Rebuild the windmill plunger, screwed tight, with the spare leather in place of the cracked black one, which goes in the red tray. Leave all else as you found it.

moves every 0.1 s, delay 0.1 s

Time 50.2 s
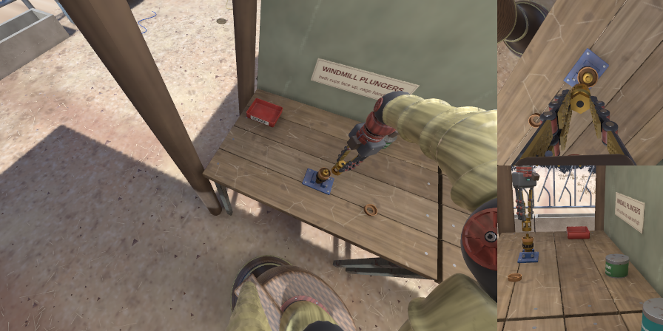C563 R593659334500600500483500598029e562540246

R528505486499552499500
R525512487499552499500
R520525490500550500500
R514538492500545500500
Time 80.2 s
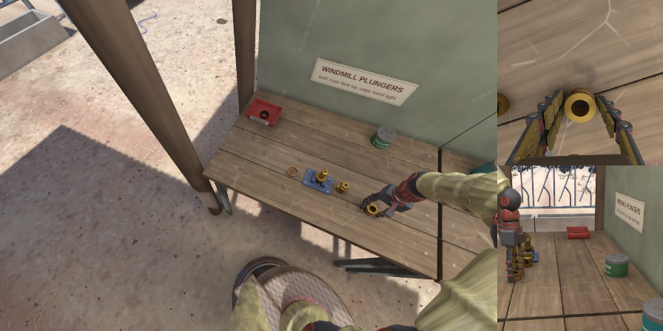C563 R635705304500600501576500435051e589557252

hold
hold
R500498499500500500492
hold
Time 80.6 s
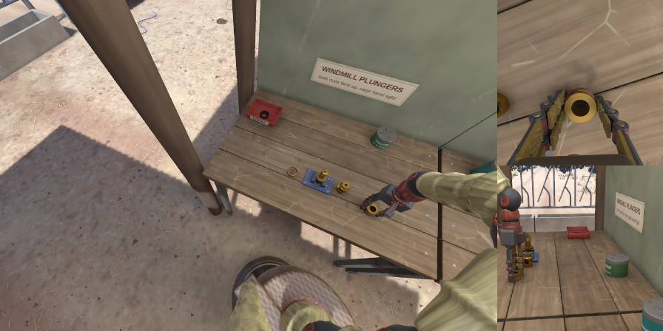C563 R635705304500600500576500435049e589557252

Re507499508
hold
hold
hold
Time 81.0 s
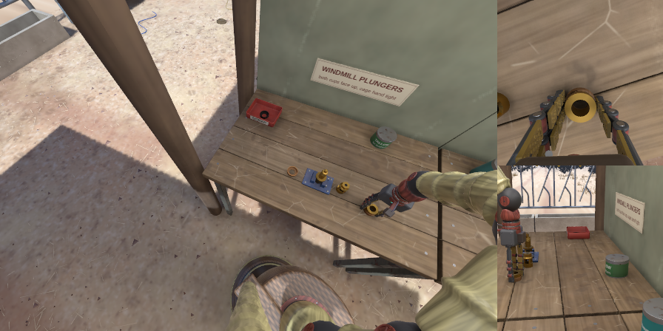C563 R635705304500600500576500435049e589557252

hold
hold
R500488498
R500476498
R500458499
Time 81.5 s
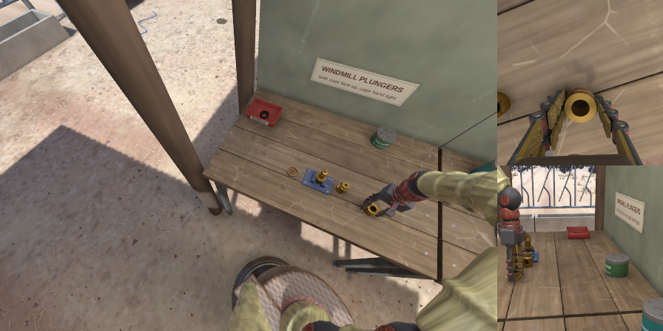C563 R635702304500600501576500435049e588554250

R499447499
R499440501
R495442502
R485451510
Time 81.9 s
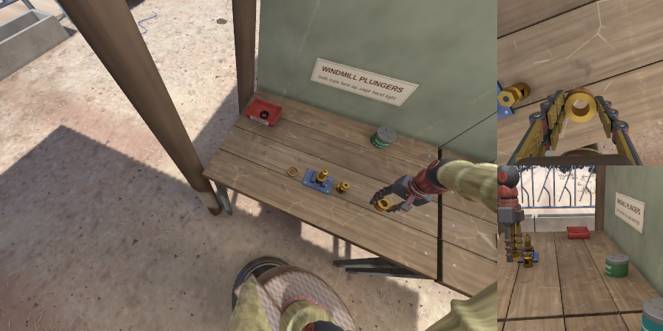C563 R635683304501600501576500435049e582547244

R473463518
R460479526499499501500
R452490531
R449497534
